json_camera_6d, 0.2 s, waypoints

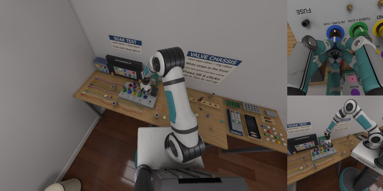R 19 -32 985, 0 55 84, -13 -83 54, 22, tips 0 -18 146, 17 -6 146, 11 16 146, -11 16 147, -18 -6 147. Base. Camera 951, 0 -55 -84
{"arm": {"position": [0.019, -0.032, 0.985], "rotation": [-0.991, 0.111, -0.073, -0.132, -0.828, 0.545], "gripper": 0.022, "thumb": [0.000, -0.018, 0.146], "index": [0.017, -0.006, 0.146], "middle": [0.011, 0.016, 0.146], "ring": [-0.011, 0.016, 0.147], "little": [-0.018, -0.006, 0.147]}, "base": [0.000, 0.000, 0.000]}

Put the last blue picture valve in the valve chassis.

{"arm": {"position": [0.021, -0.015, 1.014], "rotation": [-0.990, 0.118, -0.079, -0.142, -0.830, 0.540], "gripper": 0.007, "thumb": [0.000, -0.007, 0.141], "index": [0.002, -0.003, 0.138], "middle": [0.003, 0.006, 0.139], "ring": [0.000, 0.001, 0.137], "little": [-0.001, -0.003, 0.138]}, "base": [0.000, 0.000, 0.000]}
